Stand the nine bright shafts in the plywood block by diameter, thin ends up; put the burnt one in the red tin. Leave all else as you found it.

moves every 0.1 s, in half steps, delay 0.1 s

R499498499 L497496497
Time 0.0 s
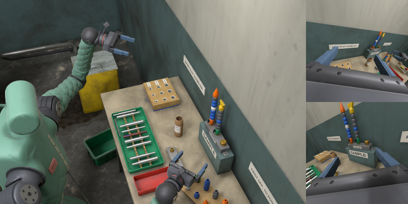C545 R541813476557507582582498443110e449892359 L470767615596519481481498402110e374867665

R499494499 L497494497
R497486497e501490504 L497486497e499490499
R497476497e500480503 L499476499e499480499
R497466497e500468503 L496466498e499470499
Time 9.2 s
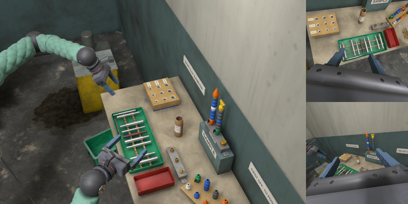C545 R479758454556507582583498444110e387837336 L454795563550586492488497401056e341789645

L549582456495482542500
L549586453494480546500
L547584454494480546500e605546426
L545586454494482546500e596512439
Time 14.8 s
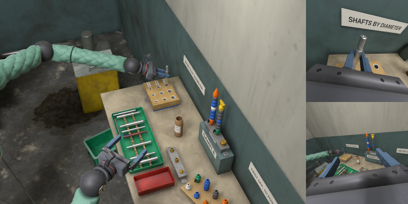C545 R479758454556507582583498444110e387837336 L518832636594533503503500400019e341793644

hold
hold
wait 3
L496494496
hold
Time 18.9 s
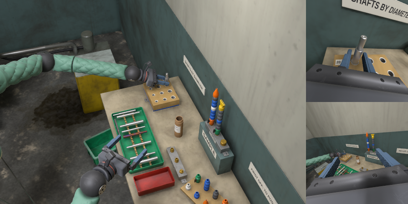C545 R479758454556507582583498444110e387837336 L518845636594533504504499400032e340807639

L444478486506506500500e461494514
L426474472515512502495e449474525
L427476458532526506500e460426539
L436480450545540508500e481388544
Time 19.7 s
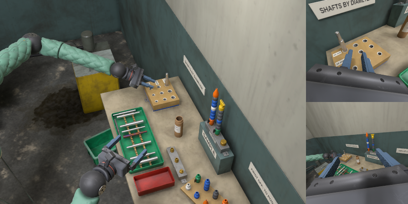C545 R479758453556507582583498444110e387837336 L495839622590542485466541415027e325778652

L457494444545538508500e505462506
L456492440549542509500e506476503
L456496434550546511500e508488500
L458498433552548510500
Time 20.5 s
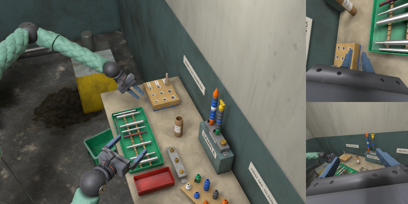C545 R479758454556507582583498444110e387837336 L477839597567570475428569500027e326769653

L463500436555546510500
L466502439552546510500
L466502439553546508500
L467504440553546508500
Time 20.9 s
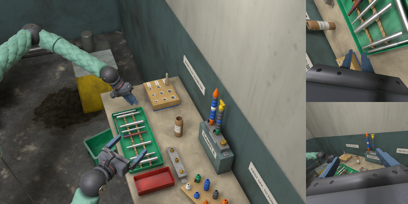C545 R479758454556507582583498444110e387837336 L471840585556581483431557546027e330771652

L469504439552544510500
L469506439555544510500
L474508442551542508500
L478518447539536507500
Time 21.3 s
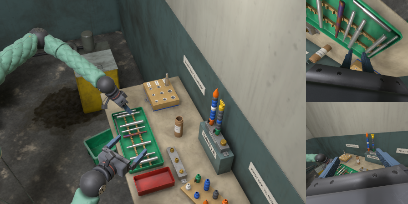C545 R479758454556507582583498444110e387837336 L463842570547588503455520587027e342778648

L484524455529526506500
L490520474517512504500
L498510491506504500500
L500506500
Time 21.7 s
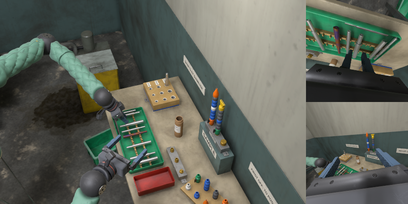C545 R479758454556507582583498444110e387837336 L461847563545589512469502595027e348782645

L499502499500500500500
hold
hold
hold
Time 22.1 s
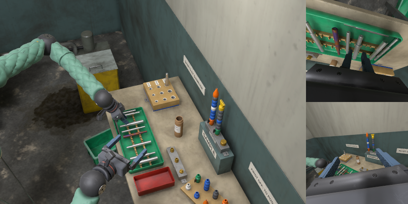C545 R479758454556507582583498444110e387837336 L461848563545588513470502595027e348782645

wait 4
L499498501
Le510498496
hold
hold
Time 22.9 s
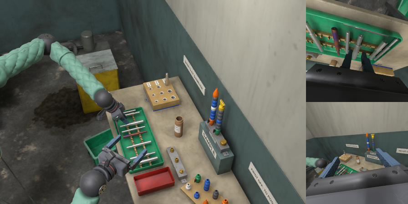C545 R479758454556507582583498444110e387837336 L461848563545588513470502595027e348782645

hold
L504504499
L511514501
L517526504
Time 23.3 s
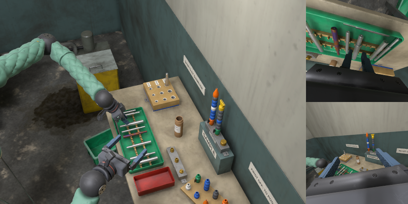C545 R479758454556507582583498444110e387837336 L462849563545588513470502595027e349782645

L520532504
L517532504
L514524503
L508514500
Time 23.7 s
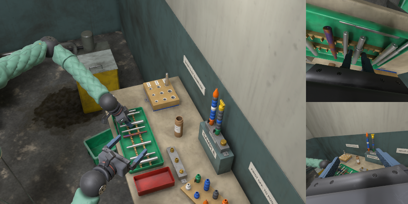C545 R479758454556507582583498444110e387837336 L467857564545588512470502595027e351785643

L503506500501500499493
L501502499
L500500497500500500473
L499498499
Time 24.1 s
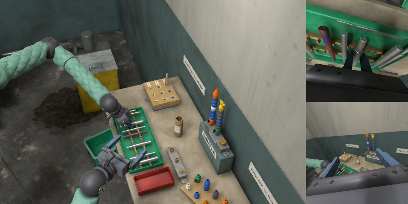C545 R479758454556507582583498444110e387837336 L467859565545588513470501595019e352786642

L499496499
L499484499
L501468501499498499500
L509446510490490498500
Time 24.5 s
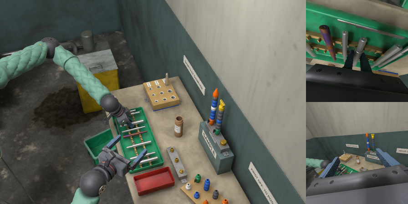C545 R479758454556507582583498444110e387837336 L468856565545588513469502595019e352785643

L518430519480482496500
L526434528468468494500
L532450533458456492500
L537462534452452492500
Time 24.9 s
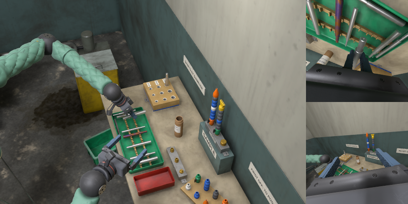C545 R479758454556507582583498444110e387837336 L473844570547588503449524583019e348781645

L539466537451450491500
L539470537454450491500
L539470540451450491500
L541472542451452491500
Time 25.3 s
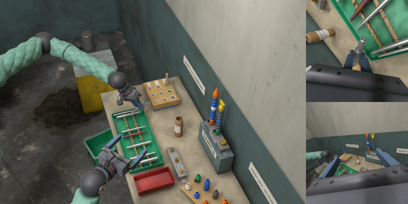C545 R479758454556507582583498444110e387837336 L483838579554584489427553543019e343780647

L542474543454452491500
L542476543454452491500e503508497
L543478544451450491500e503508497
L542478543451450491500
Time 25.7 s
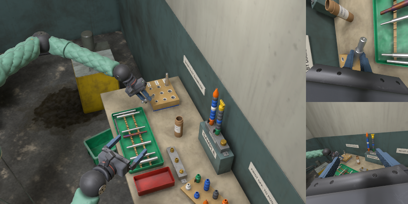C545 R479758454556507582583498444110e387837336 L491835588563576482423564499019e341780648

L543480544451450491500
L543480547451450491500
L543482547454450491500
L540484547454450491500
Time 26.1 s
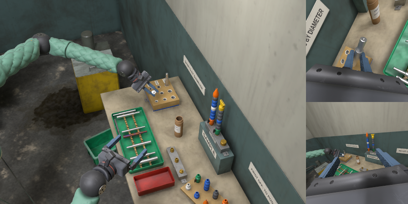C545 R479758454556507582583498444110e387837336 L503831600576563482440556442019e340784647

L542484549452450492500
L542486549452452492500
L542488549454452491500
L543492550452450492500
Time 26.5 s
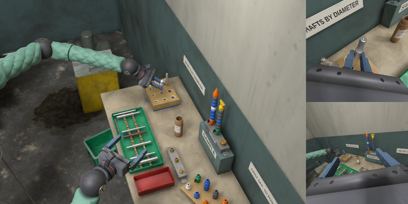C545 R479758454556507582583498444110e387837336 L513829611584553490471530409019e342792644

L540496550454450491500
L536504546464460493500
L534512540473472495500
L519512524486484497500
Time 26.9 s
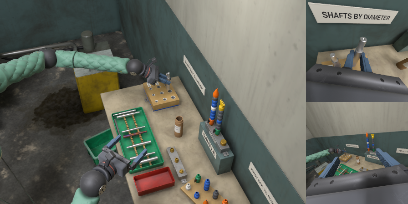C545 R479758454556507582583498444110e387837336 L522831622588547502501502400019e347803638

L505508506
L499500499
L497498497
hold
